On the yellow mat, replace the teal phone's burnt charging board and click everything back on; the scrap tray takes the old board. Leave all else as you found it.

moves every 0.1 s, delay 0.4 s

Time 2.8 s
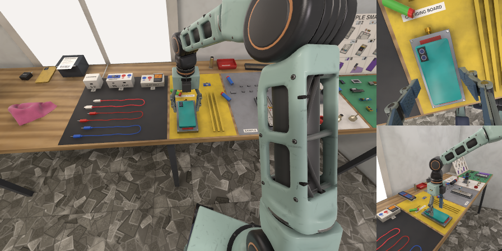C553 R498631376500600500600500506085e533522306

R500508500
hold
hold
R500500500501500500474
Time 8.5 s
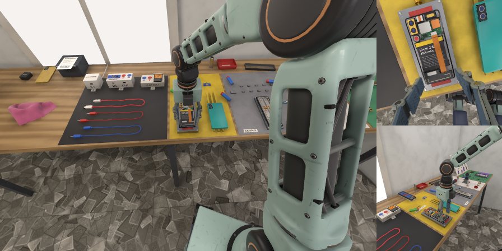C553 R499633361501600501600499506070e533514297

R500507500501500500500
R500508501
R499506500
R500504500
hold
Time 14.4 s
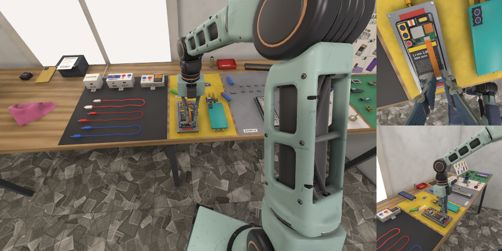C553 R503633364502599488600499507017e535520304

R500506501499500501500
R500507500
R500506500
hold
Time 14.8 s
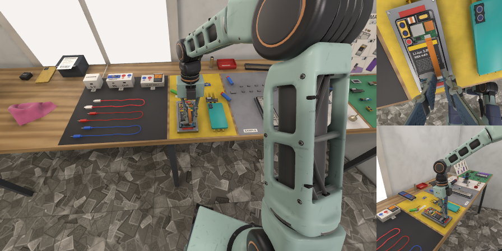C553 R503634364502599488600499507017e535520305

R500501500
hold
hold
R500500500500500500483
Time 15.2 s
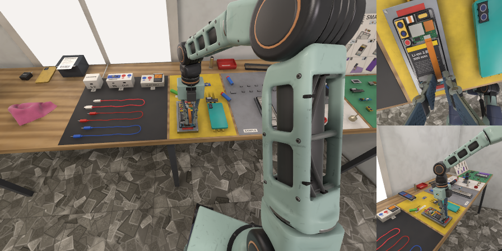C553 R503636364501599487600500507017e535522306

hold
hold
hold
hold
hold
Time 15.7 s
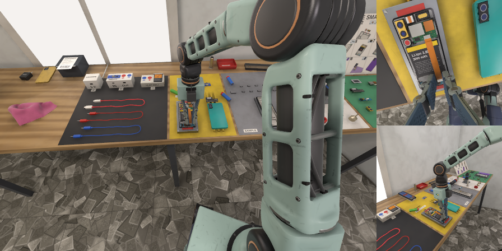C553 R503637364501599487600500507012e535522306

hold
hold
R500498500
R500496500
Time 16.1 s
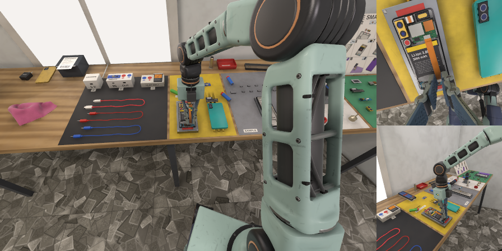C553 R503637364501599487600500507011e535522306

R500495500
R501495500
R503494499
R507493497
R519494491
R531496487499500500500
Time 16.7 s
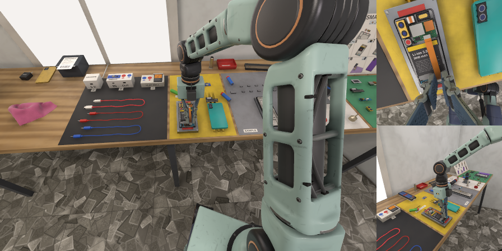C553 R503635364501599487600500507011e535521305

R533502486498500500500
R527510489
R515517493
R505521498
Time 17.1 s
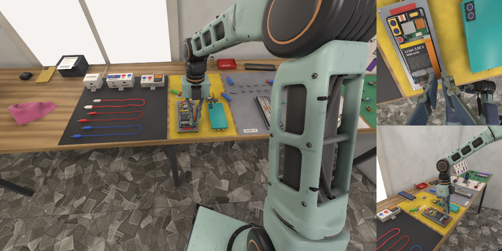C553 R511632360501599487600500507011e539517301

R501518499
R500512500
R500506500
hold
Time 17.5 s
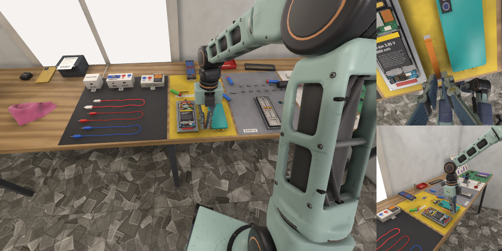C553 R518638357501599485600500506011e542517300

hold
R500501500500500500510
R500501500500500500507
hold
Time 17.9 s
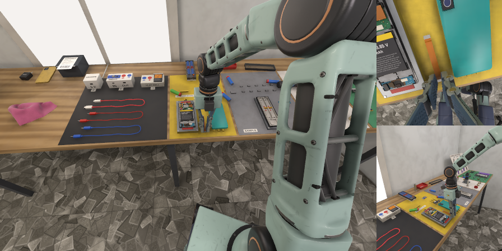C553 R518642357501599485600500507011e541519303

hold
R500497500
R500490500
R499482501
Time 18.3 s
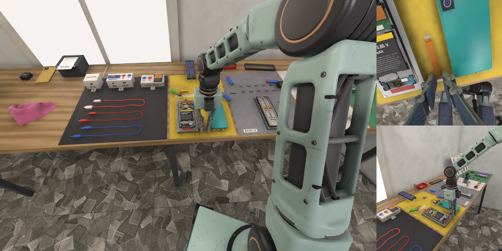C553 R518642357501599486600500507017e541519303

R496479501
R493482501500495500500
R490489501501487500500
R489495501502479500500
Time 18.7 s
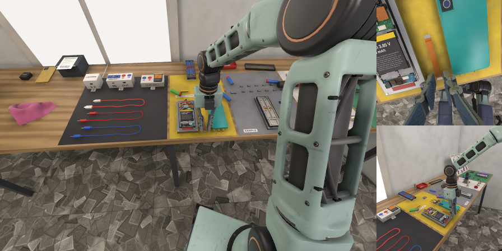C553 R518639357501599485600500507018e541518302

R489497502502472501500
R489498502502469501500
R489499502503470501500
R487500501503470502500
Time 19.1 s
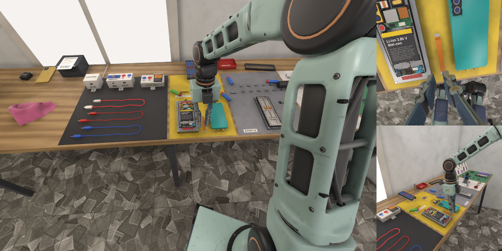C553 R514632357503599487597500525018e540515298

R486500501502469502500
R486500502502469502500
R487500502502470503500
R488500502501470503500
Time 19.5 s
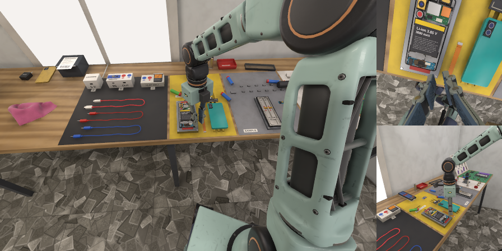C553 R510632358506600493579500561018e540515298

R488501502501469503500
R490501501501470503500
R491501500500471503500
R490503501500478503500
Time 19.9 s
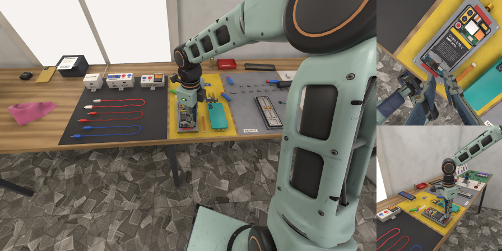C553 R504632359505600499542499591018e541515298

R489506502500490502500
R491506501
R495504500
hold
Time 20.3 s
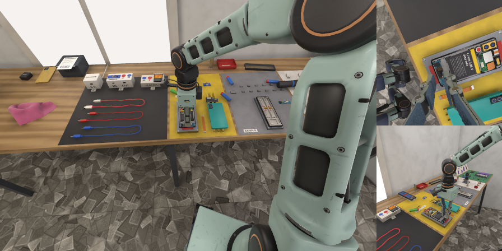C553 R499632359501600500498500600018e543516300

hold
R501503500
R501507500501500500500
R501508500
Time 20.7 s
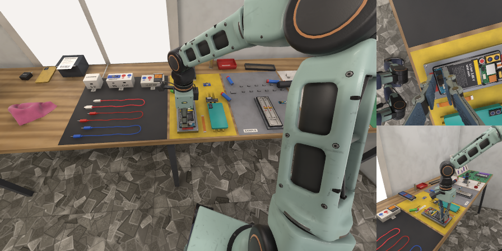C553 R496634360500600500494500600018e543518302

R500507500
R500504500
hold
hold
R500501500500500500490
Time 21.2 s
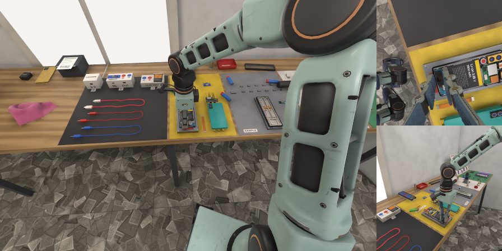C553 R497637360500600501494499600018e543518302

hold
hold
hold
hold
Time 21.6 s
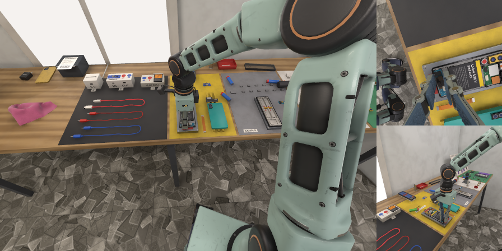C553 R497638360500600501494499600018e543519303

hold
hold
hold
R500499500
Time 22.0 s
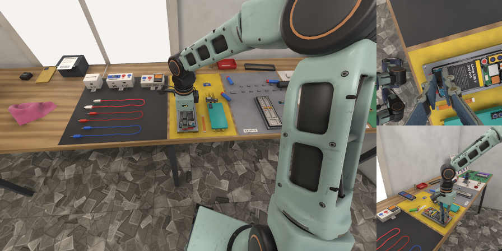C553 R497637360500600502494498600013e543519303

R500497500
R500495500
R500493500
R501489501
R502481503
R505470509
R511465516499500500500
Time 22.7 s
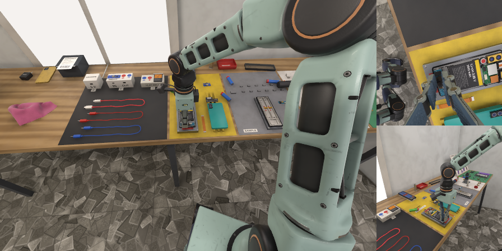C553 R497636360500600501494499600013e543518302

R519467527
R524478536
R529488543
R531496544e512521523
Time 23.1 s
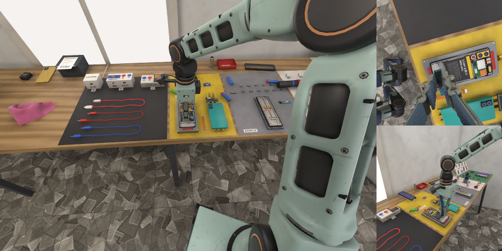C553 R499623364500600501494499600013e545515298

R531500545e511524525
R530501545e507526525
R530501545501500499500e504529525
R530501545
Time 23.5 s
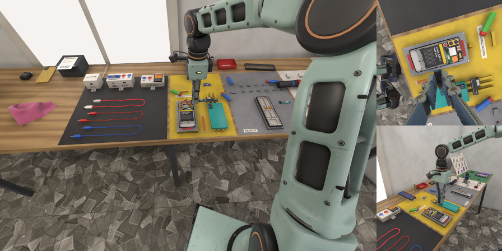C553 R510617378500600500494500600013e548519303

R529501544
R528501541
R522500532
R514500521
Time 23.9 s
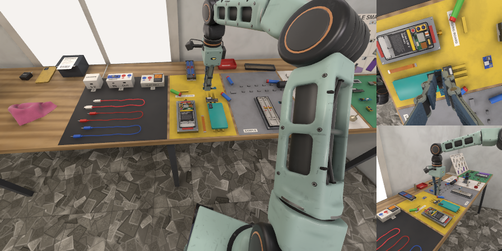C553 R523617398500600500494500600013e552531315

R506499511
hold
R500500500
hold
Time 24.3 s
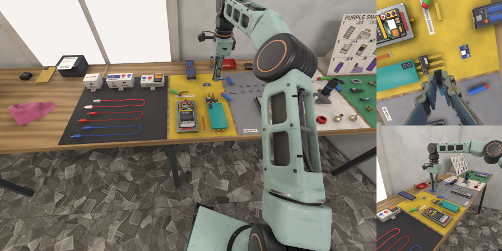C553 R534617413500600500494500600013e549549326

hold
B506500500
B518501500
B530501500
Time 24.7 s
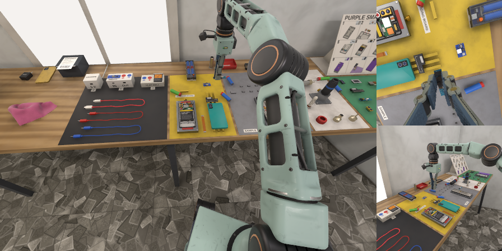C553 R535617415500600501494499600013e548552328

B541501500
B550502500
B558502500
B562502500
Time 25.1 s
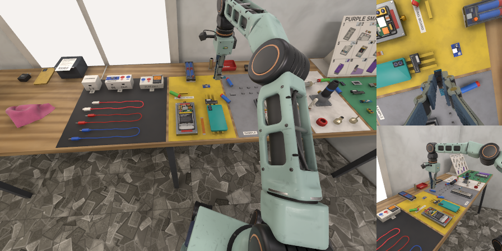C553 R535617415500600501494499600013e547552326

B562502500
B561502500
B559502500
B552502500
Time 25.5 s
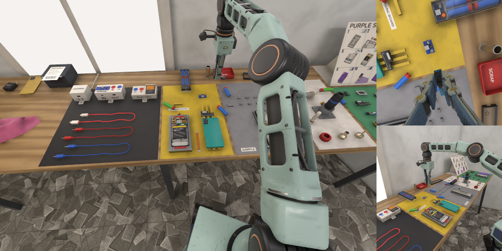C553 R535617415500600501494499600013e547552324

B544501500
B533501500
B522501500
B509501500
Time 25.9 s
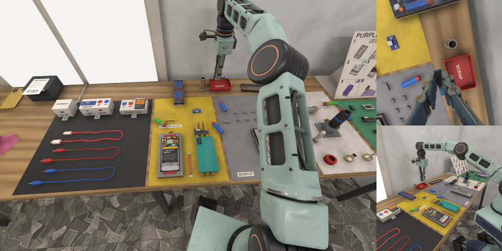C553 R535617415500600501494499600013e547552325

hold
hold
hold
hold
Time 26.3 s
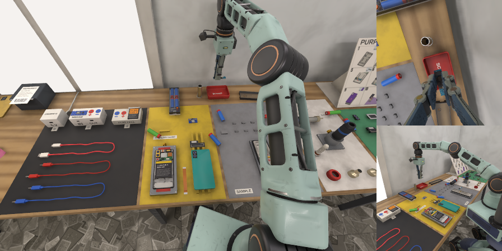C553 R535617415500600501494499600013e547552327

hold
R500508500
R501518499
R502531499
R502540498
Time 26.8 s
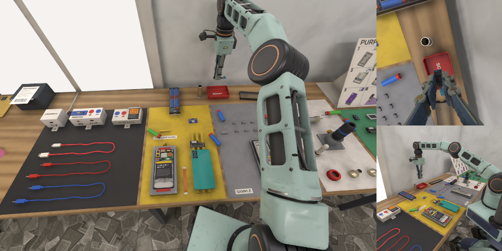C553 R535617415500600501494499600013e548552328

R501542498
R501536499
R500525500
R500515500
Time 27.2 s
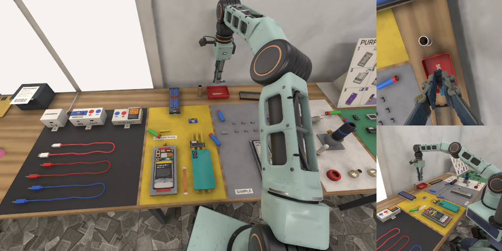C553 R535624415500600501494499600013e550553328

R500505500
hold
hold
R500501500499500500510
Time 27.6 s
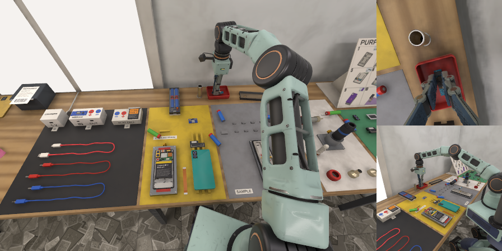C553 R536640414500600501494499600013e552556329

R500501500499500500507
R499501500500500500500
hold
R500497500
